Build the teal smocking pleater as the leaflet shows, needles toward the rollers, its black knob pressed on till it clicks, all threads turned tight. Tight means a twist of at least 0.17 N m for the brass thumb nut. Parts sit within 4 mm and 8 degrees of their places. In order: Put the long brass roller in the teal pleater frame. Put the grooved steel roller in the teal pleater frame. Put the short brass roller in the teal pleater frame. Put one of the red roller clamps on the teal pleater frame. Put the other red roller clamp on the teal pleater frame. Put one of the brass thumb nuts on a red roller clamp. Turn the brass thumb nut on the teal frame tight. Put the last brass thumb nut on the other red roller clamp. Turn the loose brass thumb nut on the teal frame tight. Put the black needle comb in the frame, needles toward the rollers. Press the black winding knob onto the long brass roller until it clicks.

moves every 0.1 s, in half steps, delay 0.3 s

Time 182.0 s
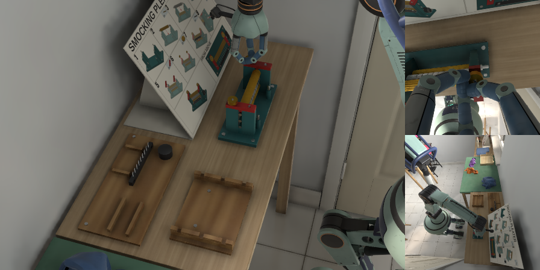C548 R518734533499600500582501557009t500487645i490503634m491489639e580646477

Ri527511509m492516504
Ri525509508m499508501
Rt500500501i526509508m502504500
Ri527508508m501500500
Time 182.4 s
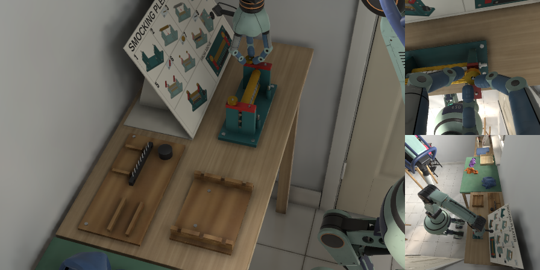C548 R519733533499600500582501557022t500476646i507509640m479506645e580646477

Rt500501500i527508508
Ri529509508
Ri530510508
Ri512504503
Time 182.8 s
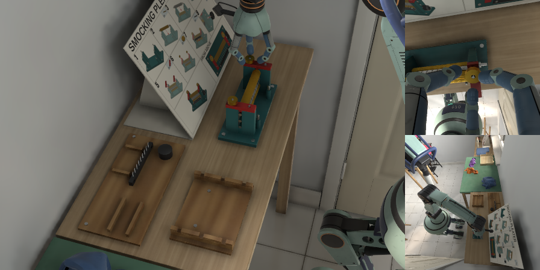C548 R519732533499600500582501557030t500474647i514510642m478513647e580646477

Ri489497498
Ri483494497
R500498498i486495497
hold
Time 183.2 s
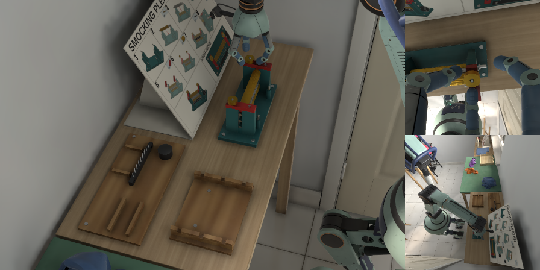C548 R519734534499600500582501557046t500475646i539518650m478513647e580646477

hold
hold
R500500500500478500500
R500500500500452500500
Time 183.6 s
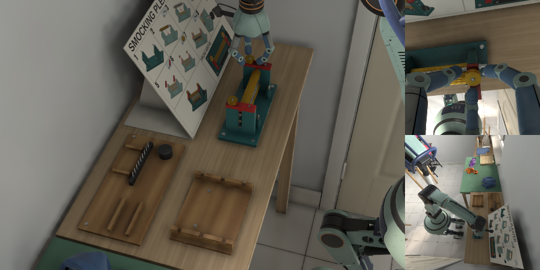C548 R519733533499600500582501558035t500475646i523513647m478513647e580646477

R500500500500422500500
R500500500500398500500
R500500500500386500500
R500500500500384500500
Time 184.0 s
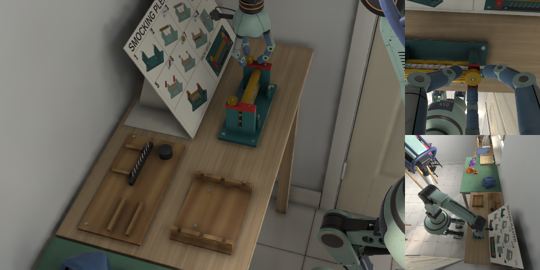C548 R519733533500600500565500576035t500475646i522513647m478513647e580646477

R500500500500386500500
R500500500500392500500
R500500500498434500500
R500500500498474500500
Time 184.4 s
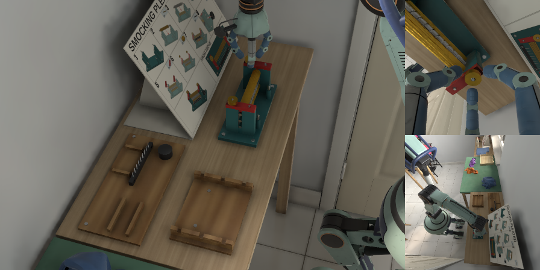C548 R519733533500600500487500599035t500475646i522513647m478513647e580646477

hold
hold
hold
hold
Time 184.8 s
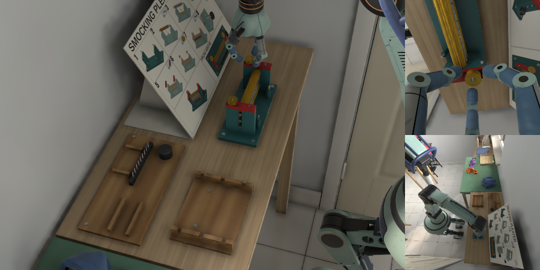C548 R519733533500600500448500586035t500475646i522513647m478513647e580646477

R500502502
R498502502
hold
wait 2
Rt500505500i496498500m504498500
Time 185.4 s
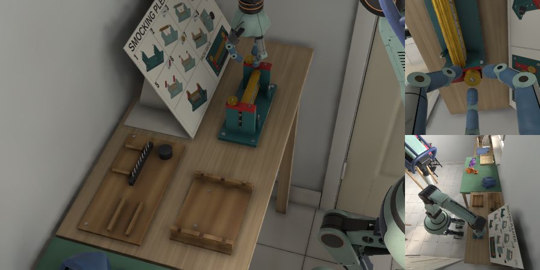C548 R519734534500600500449500586035t500475646i522513647m478513647e580647478

hold
Rt500505500i496498500m505498500
Rt500505500i496498500m505498500
Rt500505500i496498500m504497500
Rt500502500i496498500m504497500
Rt500499500i496497500m500499500
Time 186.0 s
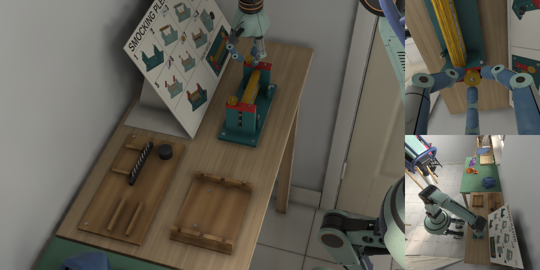C548 R519733534500600500449500586026t500480646i519511647m481511647e580647478

Rt500510495i488493494m512493493
Rt500521489i477487485m524486484
Rt500522488i476486483m525486483
Rt500519490i479487486m522487486
Rm521486486
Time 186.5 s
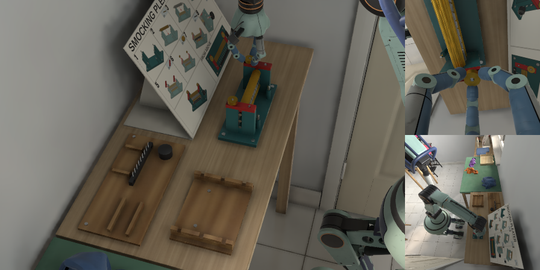C548 R518733534500600500449500586020t500482647i515509647m484509647e580647478

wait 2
R500498500500510500500
R500498500500522500500
R500498500500530500500
R500498500502532500500t500520490i478487485m521484485
R500498500502532500500t500523487i474486481m523481482
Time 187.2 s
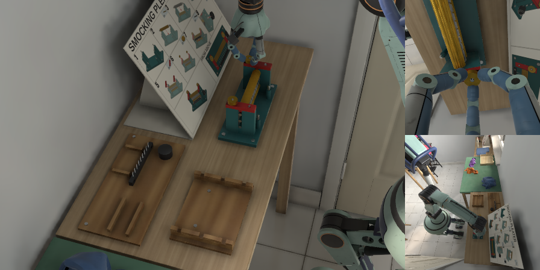C548 R519734534500600500451500587017t500483646i514509646m486509646e580647478

R500498500500532500500t500525485i470486478m524478479
R498498500500522500500t500526484i468486476m524477478
Rt500526485m523476479
Ri466488476m522476479
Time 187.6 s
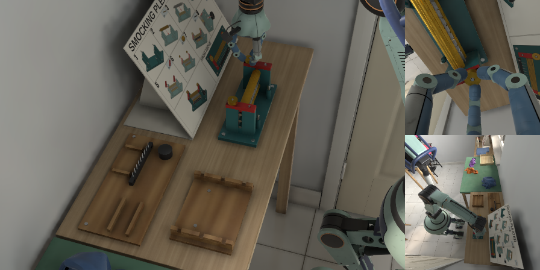C548 R519734534500600500472500596017t500483646i516506646m489511646e580646477

hold
R498498498500502502500
R498498498500512502500i466489476m522475479
R496498500500522500500
R496498500500530500500
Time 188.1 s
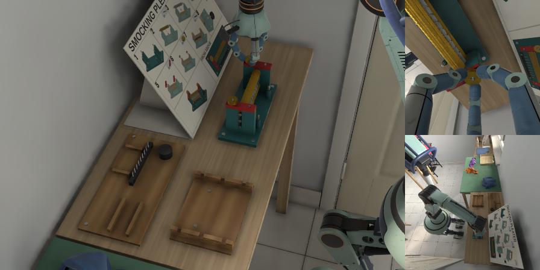C548 R519734534500600500481500598017t500483646i517505646m489511645e580646478

R496500500500532500500t501525485i464490476m524482481
R496500500500534500500
R494500502500534500500
R494500502500522500500t501525485i462492475
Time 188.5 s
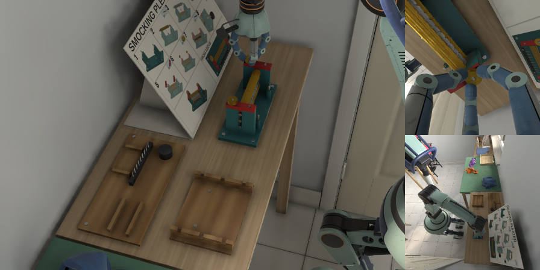C548 R519734534500600500494500600016t500484646i518505646m487505645e580646477

R498500502500510500500t501525485m525480479
Rt501525485i465494477m527479478
hold
R500500502500502502500t501524485i464495476
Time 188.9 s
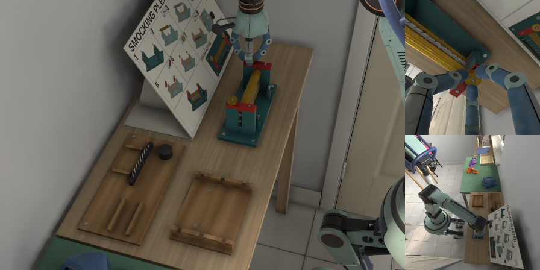C548 R519734533500600500514500599016t500484646i516503646m485508646e580647478

R500500502502512502500
R500500502502522500500t501524485i464496476
R500500502500528500500
R500500504500532500500t501523486i463497476m526476478
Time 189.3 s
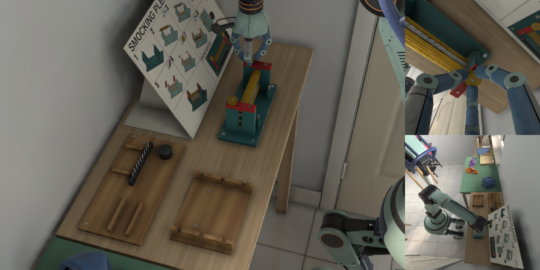C548 R519734533500600500517500599016t500485646i516503646m485508646e580646477

R502500504500536500500
R500500504500534500500t501523487i462500476m525473477
R500500504500522500500
Rt501523487i462503477m523470477
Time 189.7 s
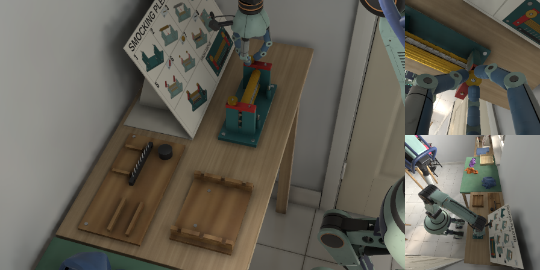C548 R518734533500600500536500593016t500485645i516502645m486511646e580646477

R502500504t501522487i462504476m523469476
Rt501522487i461504476
Rt501517491i468503483m522476482
R504506504500502500500t501500500i490499496m508499498
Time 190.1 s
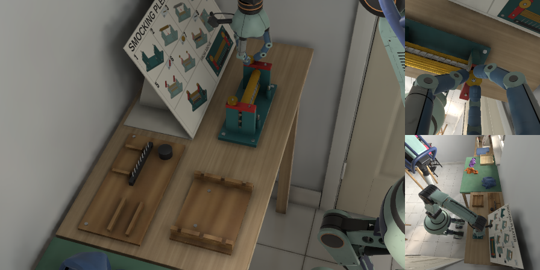C548 R518733533500600500547500588016t500486645i516501645m487512646e579647477

R508506505t500492503i504498500m496519507
Rt500489503i506500500m494520506
Rt500489503i508502501m492520506
Rt500485504i508507502m487519506
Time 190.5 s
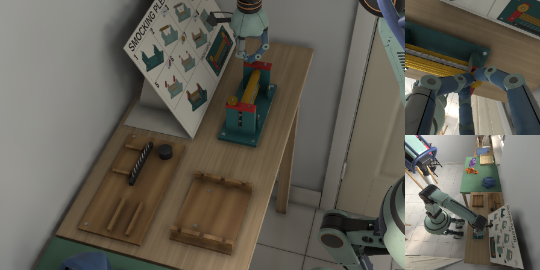C548 R517733533499600500548500588007t500492642i513503645m489492640e580646477

Rt500487503i505508502m483516506
Rt500494501i502507501m481518507
Rt500499500i500505500m480519507
Rm480520508
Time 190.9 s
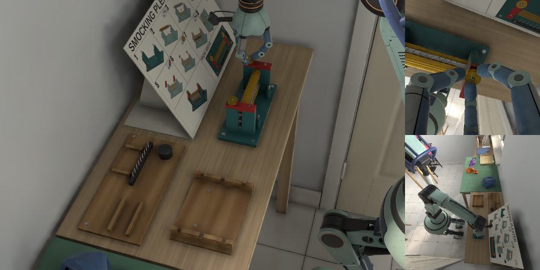C548 R518732533499600500549500587021t500478646i521506646m489503641e580646477

Ri500502500m479521507
Rm479521508
Rm488512505
Rm506493499
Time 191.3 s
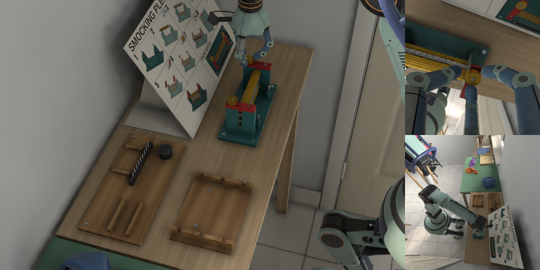C548 R518732533499600500549500587029t500474647i522512646m484507642e580646477

Rm512488497
R500498500t500492500i508504500m503494497
R500484500t500480500i518510500m488505498
R498468500t500470500i527515500m476513499
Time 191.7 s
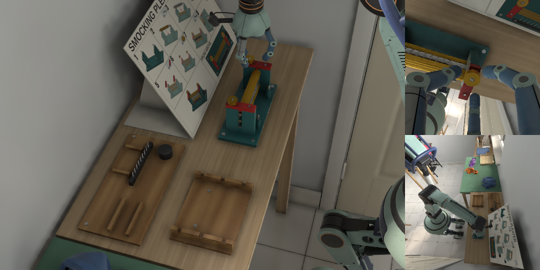C548 R519733534500600500548500587042t500474647i522513646m470521649e580646477

R496450498t500465500i532518500m469517500
R490440495502500502500t500464500i534520500m467519500
R477442482506500506500t500477500m476514499
R460450465509502511500
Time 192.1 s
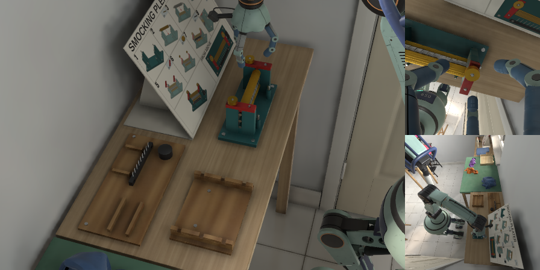C548 R518729534500600500548500588081t500450647i542524647m458524647e580646477

R444468446511502517500t500494499
R433484434513502521500
R431490425512502525500t500498499
R432488420510500527500
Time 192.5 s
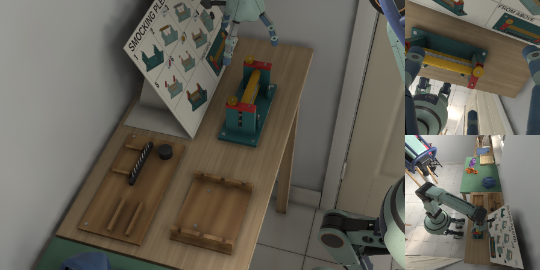C548 R512717528494600505549498587142t500421647i571541647m430541647e583644473

R438486420508500528500t500501500
R440484416504498530500
R438486416506494530500
R437490422510490527500
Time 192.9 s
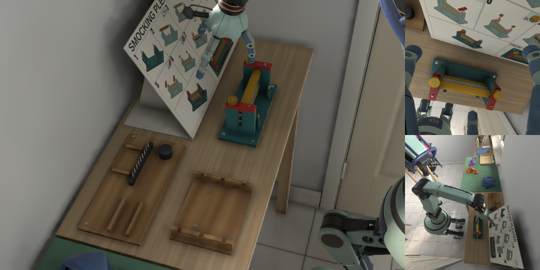C548 R497714512476596514550500587142t500418646i571541647m429541646e587641466

R431500432516486523500
R428506447519480521500
R429512457521476517500
R433516464523474512500
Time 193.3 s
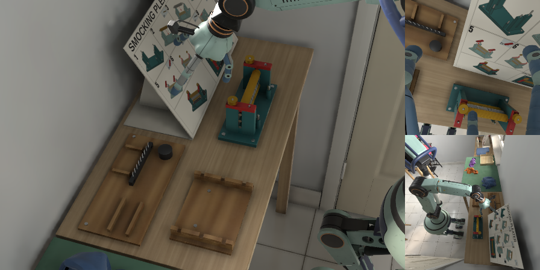C548 R483711495457588519545503589142t500418646i571541647m429541646e592639463

R438520470525474508500
R440522474526474506500
R440522470524474506500
R441522464522472506500
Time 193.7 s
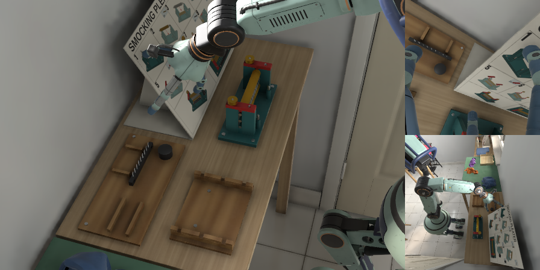C548 R467714487444580524530492595142t500418646i571541647m429541646e586641462

R443524460522472506500
R447526457522472506500
R451542457518474507500
R460558465514478505500
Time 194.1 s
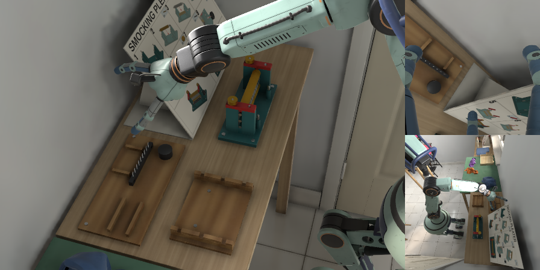C548 R454718480437573526511475596142t500418646i571541647m429541646e577645462

R478572477508488503500
R493578490
R502564496500498502500
R504546498498498500500
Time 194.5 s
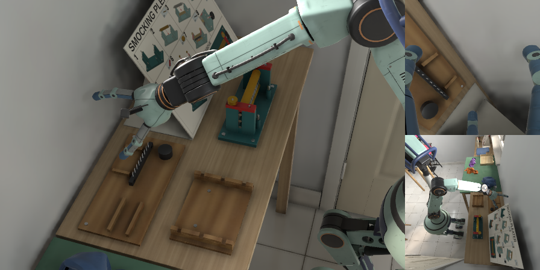C548 R444728471430567524496463593142t500418646i571541647m429541646e568650460

R504524498
hold
hold
hold
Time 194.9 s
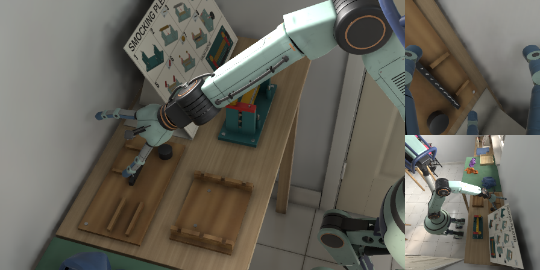C548 R444740470429567523495463593142t500418646i571541647m429541646e563653460

hold
Rt500493497i506504497m493503497
Ri510506495m493504497
Ri510505495
Ri509505494m497502498
Ri508505494
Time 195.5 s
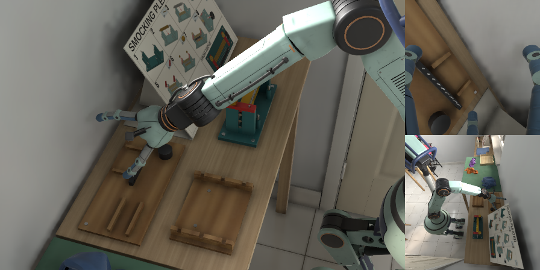C548 R444741470429567523495463593142t500417646i572542646m428542646e562654460

Ri508505494
Ri508504494
Ri506503495
hold
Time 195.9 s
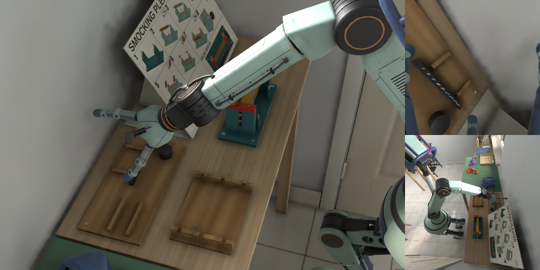C548 R444741470429567523495463593142t500411643i584548639m422545643e562654460

Ri503502497
Ri503502496
Ri503502496
R500502500t500499499i504502495
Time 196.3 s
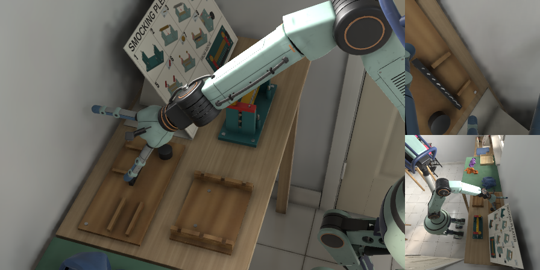C548 R444741470429567523495463593142t500411643i592553633m422545643e562654460

R498512502t500499500i504502496
R498524502500498500500
R500532502
R502536502502500498500t500499499
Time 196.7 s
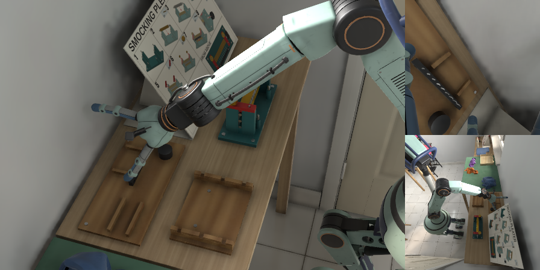C548 R444741470429567523495463593142t500411643i595555629m422545643e562654460

R502534500
R500528498500500500500
R500516500
Rt500501500
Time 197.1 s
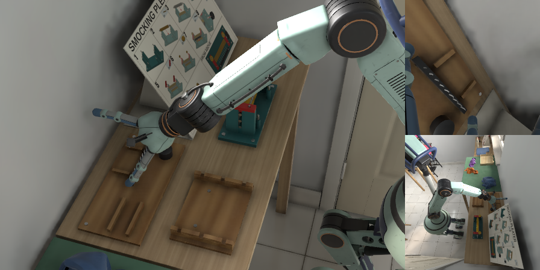C548 R444747471429567523494463593142t500410643i598556627m422545643e559656460

hold
Rm499499500
Rt500492495m505495503
Rt500501500m505496502
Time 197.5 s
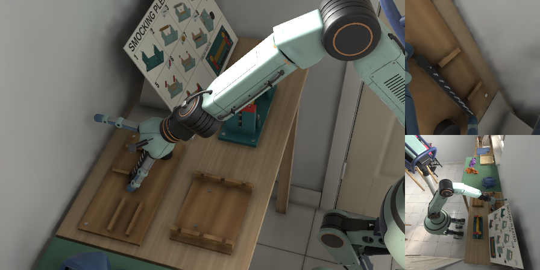C548 R444750470429567523494463593142t500409642i598556627m422546643e558657460

Rm504497502
Rt500505503m499499500
Rm497500499
Rt501502502
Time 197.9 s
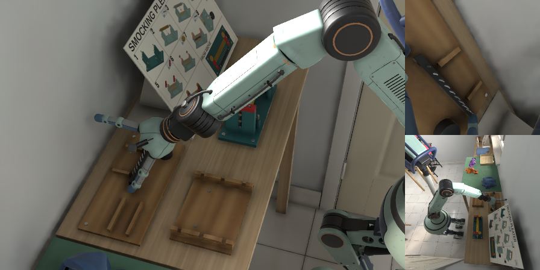C548 R444751471429567523494463593142t500407640i598556627m426544644e558657460

Rt501501501
R498502500
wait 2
Rt500498498i499500501m504497501
Rt500498499m504497502
hold
Rt500499500m500499500
Rm499500499
hold
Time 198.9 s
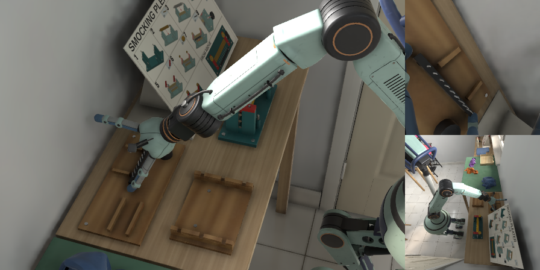C548 R444751471429567522494463593142t500408641i597556627m428542645e558657460

Rm503498501
hold
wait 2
R498500500500502500500
R496500502498504500500
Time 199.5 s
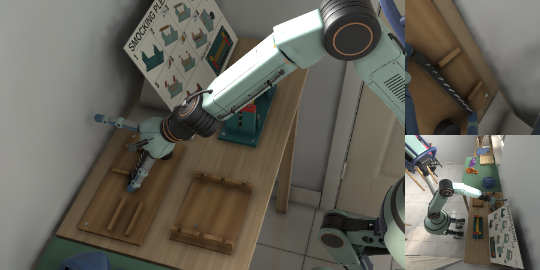C548 R444751471429567522494463593142t500408642i597556627m431541646e558657460

Rm501499500
Rm501498501
hold
Rm502498501
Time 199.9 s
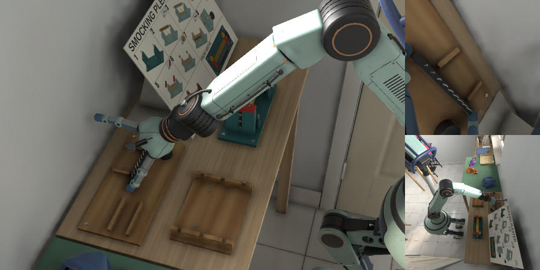C548 R444751471430567523496464593142t500408641i597556627m432541646e558657460

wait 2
Rm502498501
hold
Rm503498500
Rt500499499
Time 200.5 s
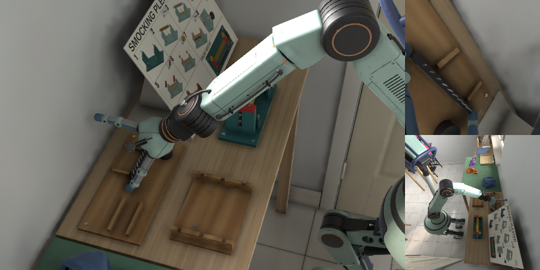C548 R444751471430567523496464593142t500407641i597556627m433539647e558657460

R500496500m502498500
R500492500
R500490500
R500492500500502500500
R500494500m501498500
